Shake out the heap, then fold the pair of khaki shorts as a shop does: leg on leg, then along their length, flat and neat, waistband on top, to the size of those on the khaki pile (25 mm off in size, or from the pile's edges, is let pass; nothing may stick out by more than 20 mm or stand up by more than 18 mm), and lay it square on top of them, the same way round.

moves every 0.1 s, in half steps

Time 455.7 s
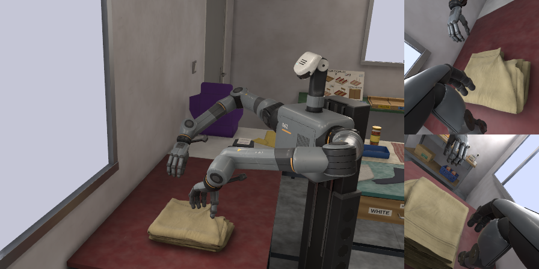C518 R482680658492597478470476408050t517514623i527580625m506580625r484580621e552614747 L509673568500600501547500412060t517492623i527415625m506415624r484414621e598602515

hold
hold
R520492512500504500500t500499500i500501500m500501500r500501500e527498513 L511496495500496500500t500501500i500499500m500499500
R538484525501510499500t500493500i501507500m500507500r499506500e551502521 L523490489501492501500t500506500i501494500m500493500r499494500
R549480533501512499500t500488500i501512500m500512500r499512500e563500525 L531484489503492503500t500512500i501488500m500488500r499488500e538488488
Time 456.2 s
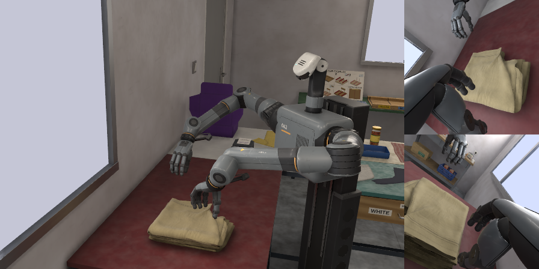C518 R487678662492597479465477409057t517510623i527584625m506584625r484584621e558614750 L511672567500600501550501414067t517495624i527411625m506411624r484411621e601601514

R549478533500512500500t500484500i501515500m500516500r499515500e567502524 L533484488503492503500e541486488
R545478535501512499500i501511500m500511500e570514521 L529486486503490503500m500494500e538484491
R542482535501512499500t500493500e573532518 L529490486504490501500
R542480535501512499500e576538513 L526486486503490503500
R545480535501512499500r500501500e579542507 L529488486503490503500
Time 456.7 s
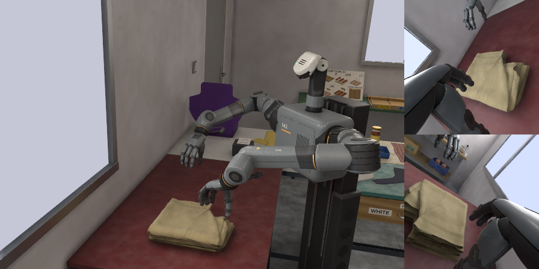C518 R499672671489597480454478414085t517496623i528597625m506597625r483597621e579620755 L519668563497600504558505419084t516504623i528403625m506403624r483403621e613597511

R546480533501512499500e578546500 L530486488503490503500
R546480533501512499500e579550493 L530486488503490500500
R545482535503512497500e579552487 L529486486503492500500
R542482532503510497500e571548481 L526488486503492503500
R527488519501506499500e544532485 L517492492501494501500
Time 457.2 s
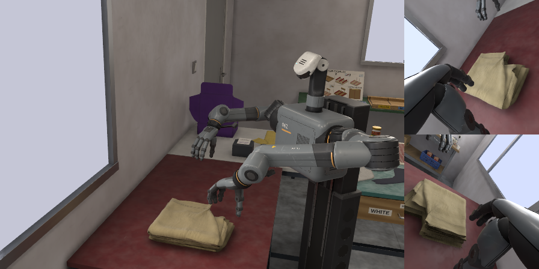C518 R510667679488598483446479419085t517496623i528597625m506597625r483597621e601633752 L526664560494600506564508424084t516504623i528403625m506403624r483403621e625594510

R510496504
hold
hold
hold
hold
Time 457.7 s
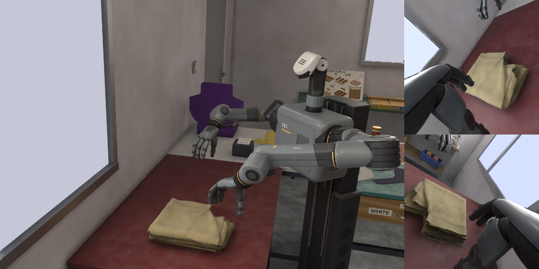C518 R511667680488598483445480419085t517496623i528597625m506597625r483597621e603635752 L527664560495600506565508424084t516504623i528403625m506403624r483403621e625594510

hold
hold
hold
hold
hold
hold
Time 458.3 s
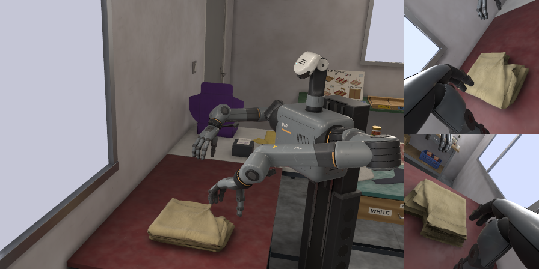C518 R511667680488598483445479419085t517496623i528597625m506597625r483597621e603635752 L527664560495600506565508424084t516504623i528403625m506403624r483403621e625594510

hold
hold
hold
hold
hold
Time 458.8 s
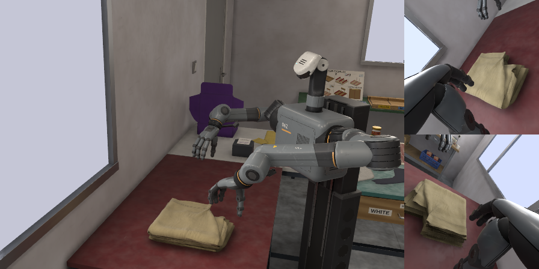C518 R511667680488598483445479419085t517496623i528597625m506597625r483597621e603635752 L527664560495600506565508424084t516504623i528403625m506403624r483403621e625594510

done
